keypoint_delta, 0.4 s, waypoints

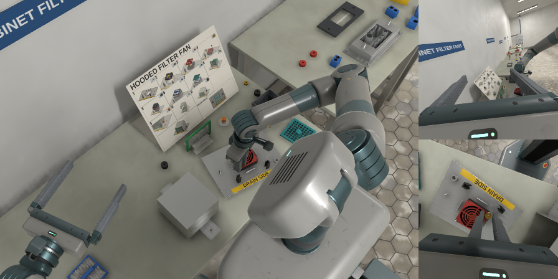R 101 1221 651, 0 100 0, -58 0 -82, 24. L -266 794 389, 38 7 92, 92 9 -39, 128. Camera 1273, -1 85 53, 100 1 0

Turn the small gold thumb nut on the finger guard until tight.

R500500500499500487501500512 L500500500500500500500500500
